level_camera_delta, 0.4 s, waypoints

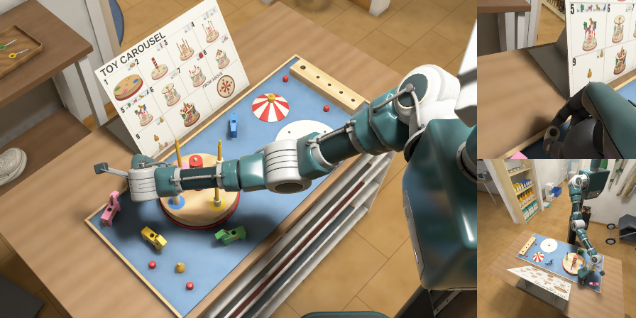R -275 1142 707, -37 93 4, 12 1 99, 6, tips 15 33 124, 15 63 125, 6 44 70, -10 40 62, -21 40 57. Base. Camera 1193, 1 83 56, 100 -1 0

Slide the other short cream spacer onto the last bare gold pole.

R513413504500487500494t500504499i501495499m500500499r500500500l500501499 B500500500
